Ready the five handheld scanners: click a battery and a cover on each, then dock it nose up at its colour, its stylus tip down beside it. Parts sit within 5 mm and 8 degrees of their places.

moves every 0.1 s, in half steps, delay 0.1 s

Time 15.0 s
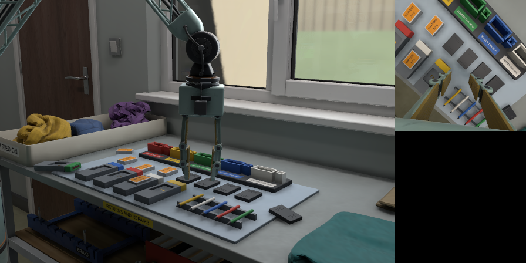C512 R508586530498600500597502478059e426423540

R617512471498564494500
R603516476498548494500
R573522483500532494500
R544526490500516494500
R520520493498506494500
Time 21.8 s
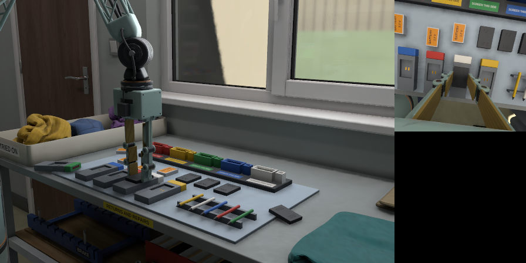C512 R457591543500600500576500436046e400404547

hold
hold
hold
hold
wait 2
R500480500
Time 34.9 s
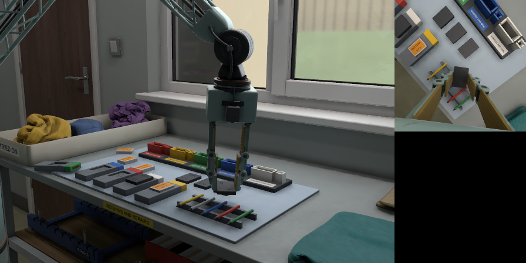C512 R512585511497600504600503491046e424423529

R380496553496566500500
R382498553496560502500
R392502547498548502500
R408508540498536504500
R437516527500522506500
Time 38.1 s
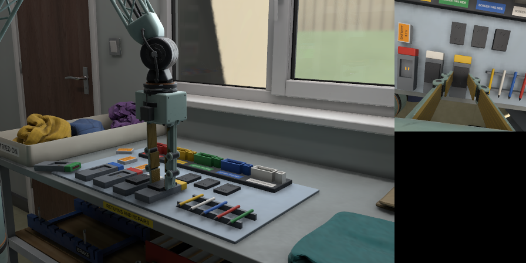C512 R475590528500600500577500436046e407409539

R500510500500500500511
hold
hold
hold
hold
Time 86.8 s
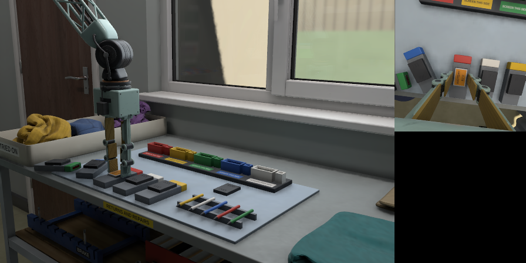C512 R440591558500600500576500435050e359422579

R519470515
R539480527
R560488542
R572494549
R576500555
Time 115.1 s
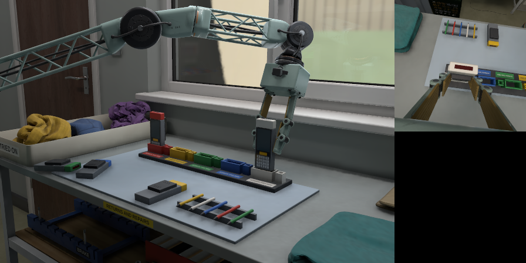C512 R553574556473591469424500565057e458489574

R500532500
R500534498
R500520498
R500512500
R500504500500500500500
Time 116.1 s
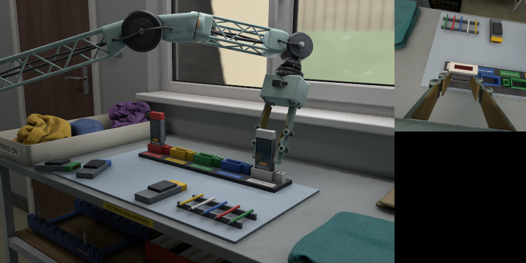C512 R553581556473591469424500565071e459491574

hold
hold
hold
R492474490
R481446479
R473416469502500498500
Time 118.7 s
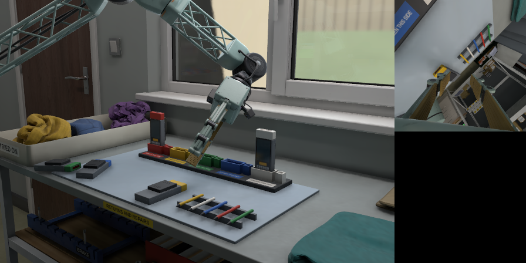C512 R496575534449561439526444421067e442456576

R435530482530452567500
R435534484530458563500
R435536486526468555500
R454538490517480537500
R472534495511490522500
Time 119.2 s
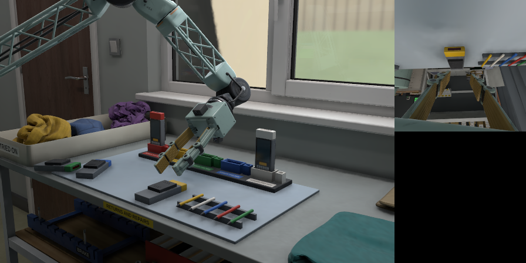C512 R479584529444548433574493433067e444460578

R488518498506496510500
R498506500
hold
hold
R502516502
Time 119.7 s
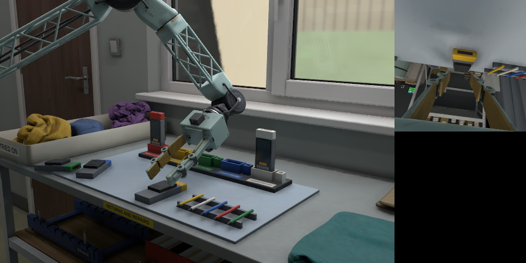C512 R476587529443547433577500436067e445461578

R504530502
R502538502
R500532500
R500524500
R500512500
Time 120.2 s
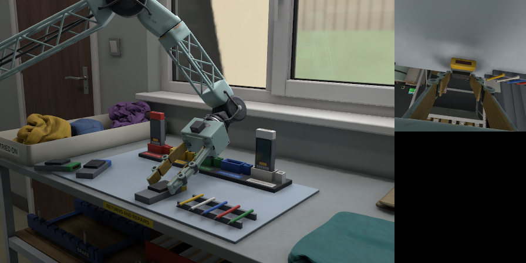C512 R477595529443547433576501435067e448467578

hold
R500502500
R500500500500500498477
hold
R500500500500500500500
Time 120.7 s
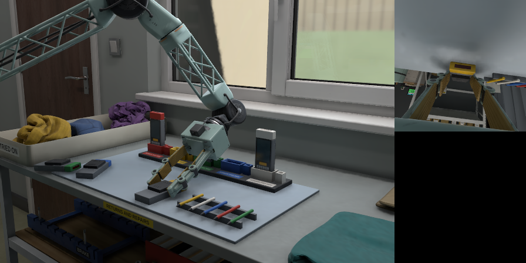C512 R477595529443547433576500435064e448467578

hold
hold
hold
hold
hold
R500476500
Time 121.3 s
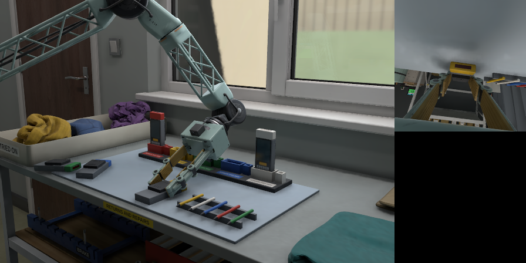C512 R477596529443547433576500435057e448467578

R500454506498502498500
R503446526493510484500
R508454550485518470500
R510462572475530457500
R511468584468540445500
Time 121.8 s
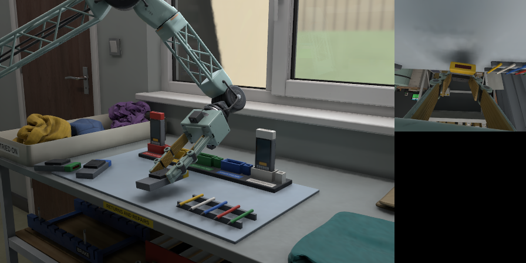C512 R478585536445551434569483429057e442457582

R511472582466546439500
R509476576468548439500
R508480568472550439500
R508482564472550441500
R508482562472552443500
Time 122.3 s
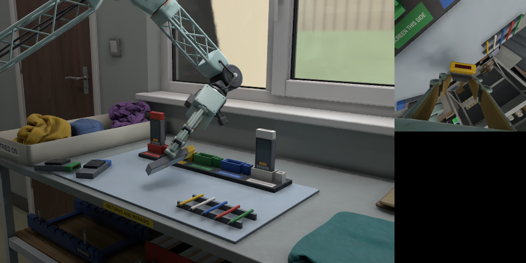C512 R480578558450563440505433426057e434449590

R510484562472556443500
R508484558474556445500
R508484558476558445500
R508484560476558447500
R508482560478562449500
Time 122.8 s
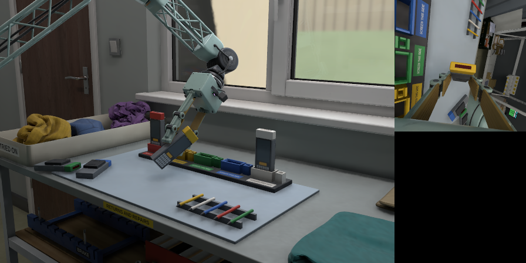C512 R483574575456573448437434460057e428442595

R508484560478562449500
R508482562480564451500
R508480566480564453500
R508482568482566455500
R509482574485566457500
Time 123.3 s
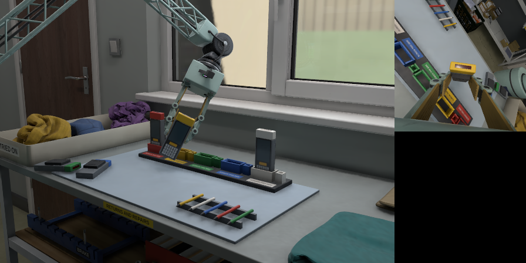C512 R485570590463581455407464512057e421436599

R511480578487564460500
R513484582489560464500
R511494576491550470500
R506504554493532482500
R503510530498516490500
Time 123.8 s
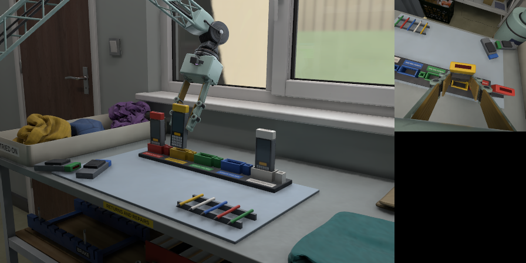C512 R487566610469588463421498561057e418434606

hold
R500502502502502500500
hold
hold
R500508500
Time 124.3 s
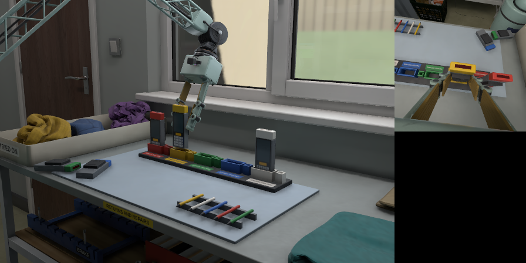C512 R487568612469588465424500565057e418434606

R500516500
R500526500
R500530500
R500532500
R500530500
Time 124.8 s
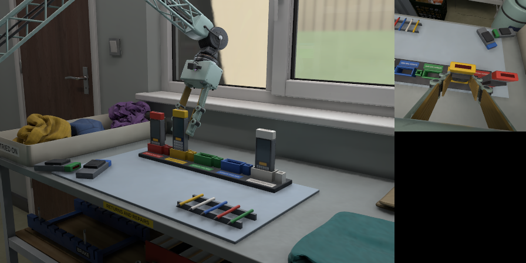C512 R487574612469588464424500565057e420437607

R500522500
R500512500
R500506500
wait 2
R500506498502500498514
hold
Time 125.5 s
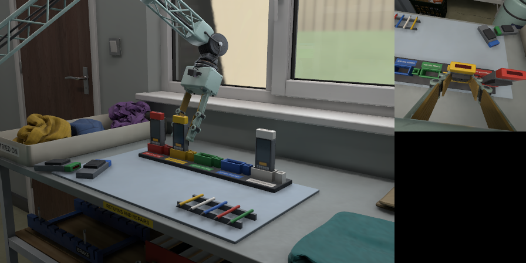C512 R487578612469588464424500565057e421438608

hold
hold
hold
hold
hold
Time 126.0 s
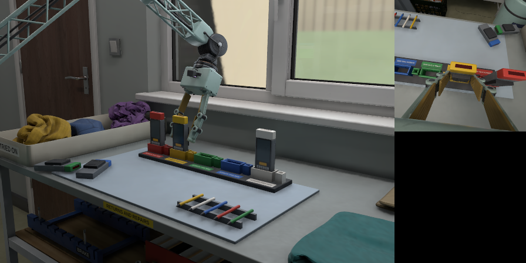C512 R487578612470589465424500565071e421438607

hold
R492474490
R483446481
R475416469
R469406465500500502496
R463412467502498506500
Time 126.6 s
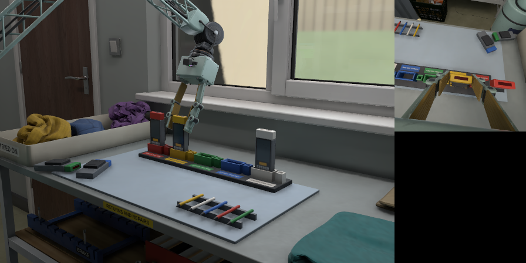C512 R481560606470589465424500565068e412427602

R461432475506492510500
R437466476513484520500
R407492477521474527500
R391516478533462537500
R387526478543456543500
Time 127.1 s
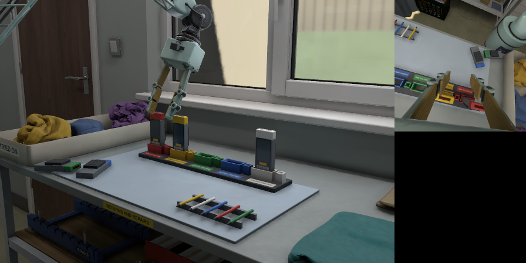C512 R463555600461588473414477546067e402416594

R395534478549456542500
R403532481551456538500
R409532485553458536500
R413530485557460534500
R415530485559462530500
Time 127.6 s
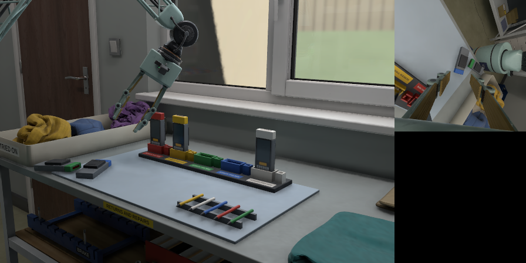C512 R437564595441580492420441489067e403415584

R415528485561464526500
R415530485563464524500
R415530483565466520500
R413532483565468518500
R407532481565472514500
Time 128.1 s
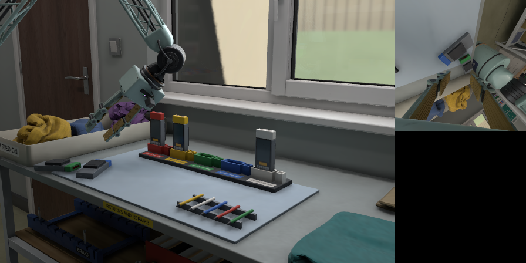C512 R412573590425565515447454429067e409419574

R401538481566474512500
R397540479564476508500
R405542483554482504500
R415540483542486503500
R446538488526492501500
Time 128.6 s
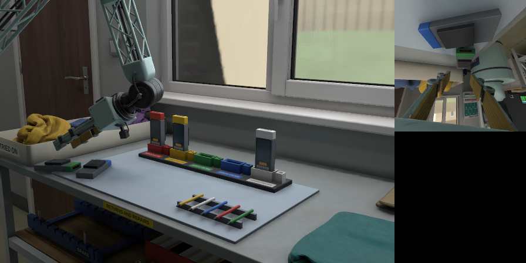C512 R387583586418549530462494408067e420428562

R472534493512494502500
R488518498504496500500
hold
hold
R502502500
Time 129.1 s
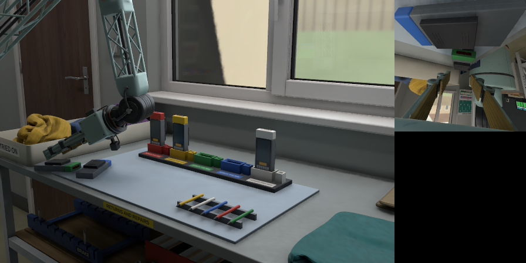C512 R385586585418548530464497407067e424432560

hold
hold
R502510500
R504526500
R504538500
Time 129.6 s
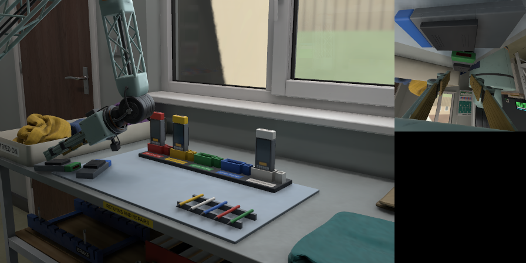C512 R385589585418548530464497407067e425434560

R500538498
R500530498
R500520500
R500510500
hold
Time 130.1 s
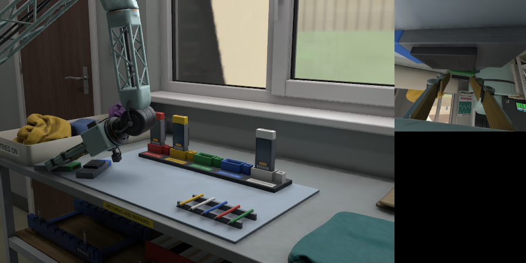C512 R385596585417547530464497407067e431440560

hold
R500500500500498498477
hold
R500500500498500500500
R500500500
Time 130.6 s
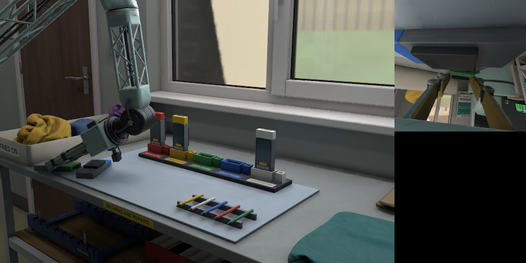C512 R385596585418548530465497407057e430440561

R500500500500500500500
hold
hold
hold
R500476500
R506452502498500500500
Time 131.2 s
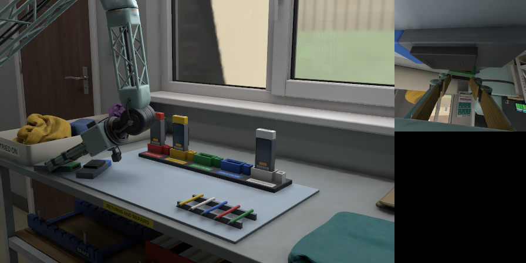C512 R386593585418548530465497407057e429438561

R530442503490502498500
R562446504482506501500
R590450505472510503500
R608454508462514501500
R616456510454518498500
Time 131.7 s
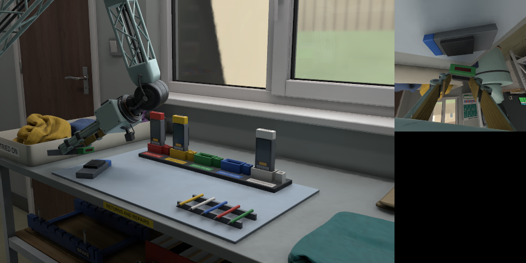C512 R404580586420556524458478412057e419427565

R618458510448522494500
R620460508444528490500
R620460508442530488500
R620460508439534484500
R620460510439536482500
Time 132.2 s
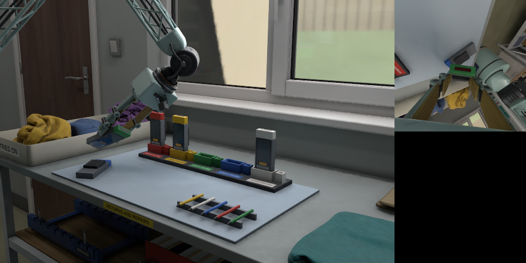C512 R439567589432573507434442452057e413422573

R620460508439540478500
R620462510439542476500
R620460508443544472500
R620462510445544470500
R620460508449544468500
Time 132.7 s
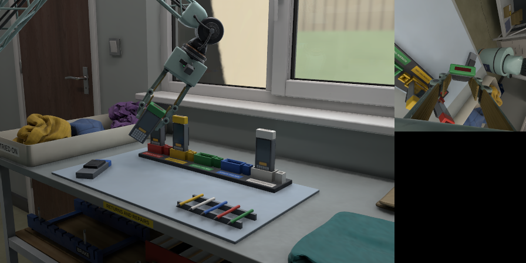C512 R467557590447584490415448508057e413423582

R622462510453542466500
R624468508459540467500
R622480508465538467500
R612508506471534471500
R594534505475526473500
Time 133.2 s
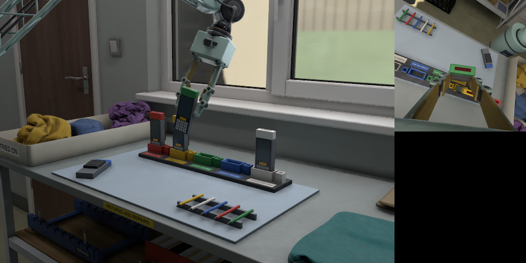C512 R501551593466590475418484555057e421432589

R568564504481520477500
R542576505485516480500
R520570501492512486500
R508550502496506490500
R502524498
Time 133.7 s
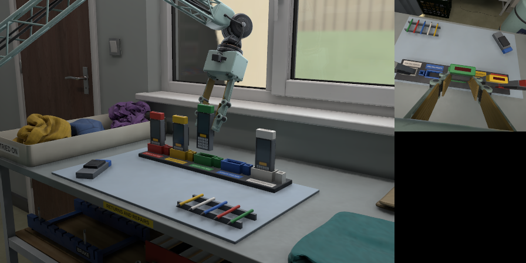C512 R509567594473591469424500565057e428441594

hold
hold
hold
R500508500
R500518500
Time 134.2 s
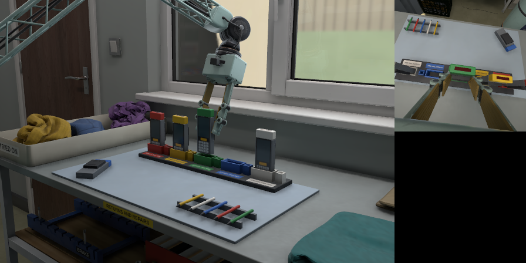C512 R509568593474591469424500565057e427440594

R502526500
R500530500
R500534500
R500532500
R500522500
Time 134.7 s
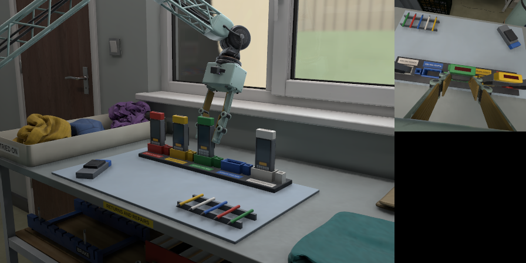C512 R509576593474591469424500565057e430444594

R500510500
R500506500
hold
hold
R498506500500500500514
hold
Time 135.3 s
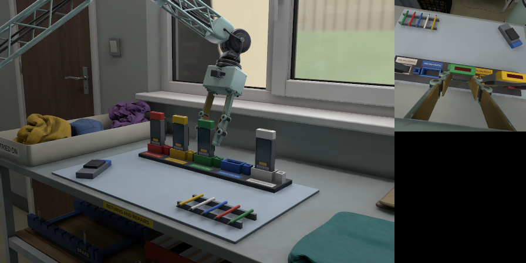C512 R509577593473591469424500565057e431445595

hold
hold
hold
hold
R502500500
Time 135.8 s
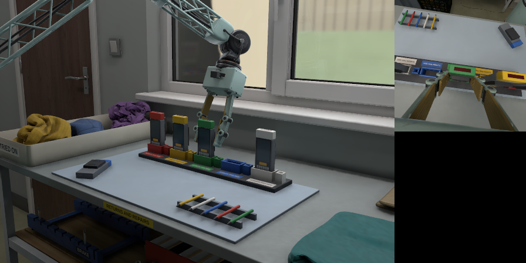C512 R509578593473591469424500565071e431445595

hold
hold
hold
hold
R492474490
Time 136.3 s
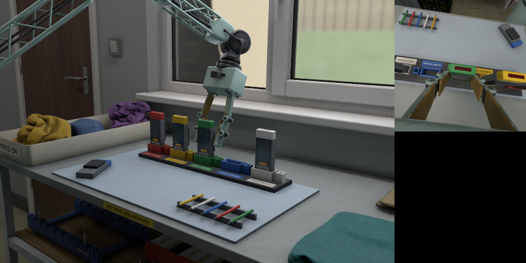C512 R509578593473591469424500565071e431445595

R481446479
R473416469
R471408467502500500496
R469418469500498502500
R467440475500492504500
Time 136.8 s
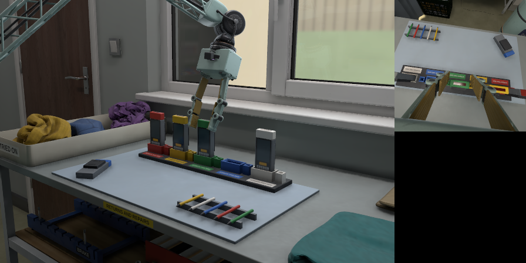C512 R503558586475592469423500564071e420431589

R449478484500474512500
R427500486501454520500
R416518491501434526500
R414524495503422534500
R418526497503418540500
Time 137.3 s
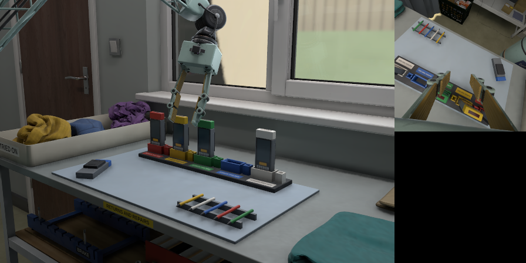C512 R484558582475588460404483522067e409421591

R426526497503418544500
R430524496504420546500
R434524496504422548500
R438522496504424552500
R438522498504424554500
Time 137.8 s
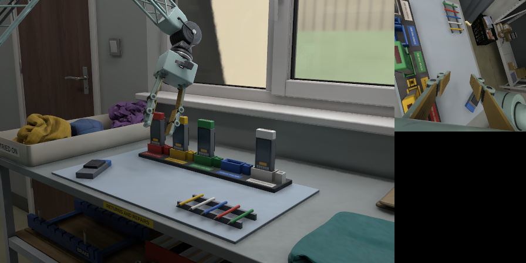C512 R466565581477580444429447454067e403418599

R440522498502428556500
R440522498502430558500
R440524496502432560500
R438520496502434562500
R438520498500436564500
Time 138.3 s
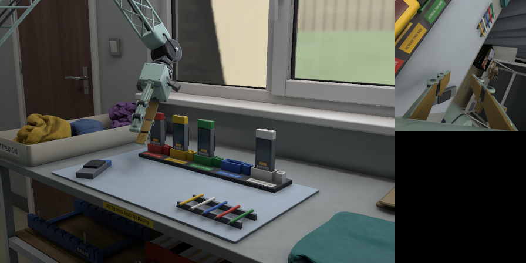C512 R448571580479568429514431429067e401419608

R438522498500438566500
R434524496500440570500
R432526494500442572500
R426528497498446572500
R422532497498450572500
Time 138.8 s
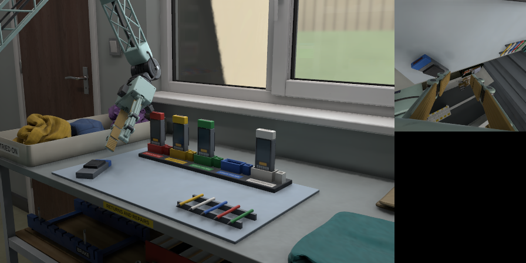C512 R429578579483554418584464459067e400424620

R420536497498456568500
R426538497500464558500
R446538498499478540500
R468532499501492522500
R486520500502500510500
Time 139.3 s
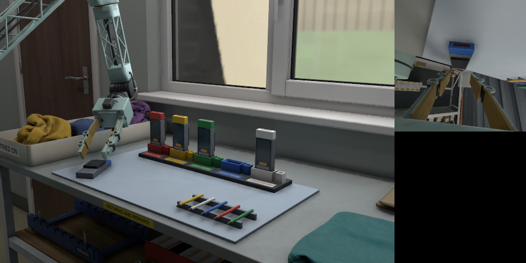C512 R415587578485546413598499483067e402433634

R496506500502502504500
R500502500
hold
hold
hold
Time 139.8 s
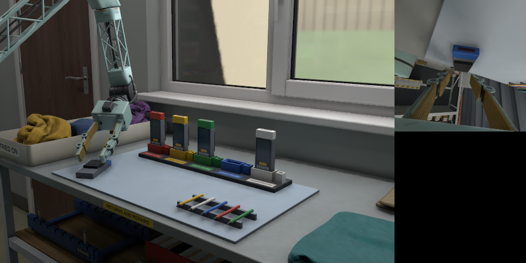C512 R415587578484547413598500482067e403434634

R502514502
R502528504
R502536504
R500532502
R500524500
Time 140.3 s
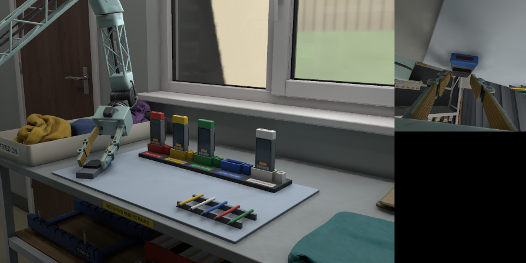C512 R415595579484546413598500482067e407440637

R500512500
R500504500
hold
hold
R500500500500500500477
hold
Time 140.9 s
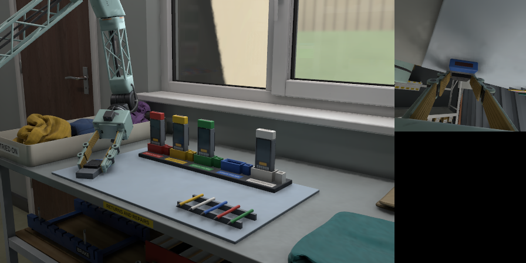C512 R415596579484547413598500482067e408441637

hold
hold
hold
hold
hold
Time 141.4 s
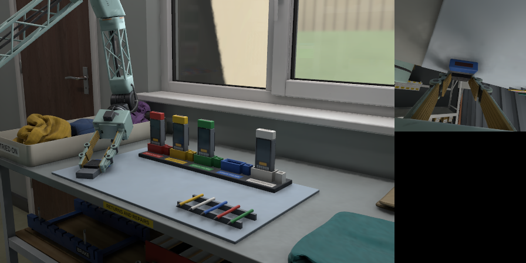C512 R415596579484547413598500482057e408441637

hold
R500472500500502498500
R502440500502504494500
R510408500501512480500
R528392499501522464500
R556394498498534452500
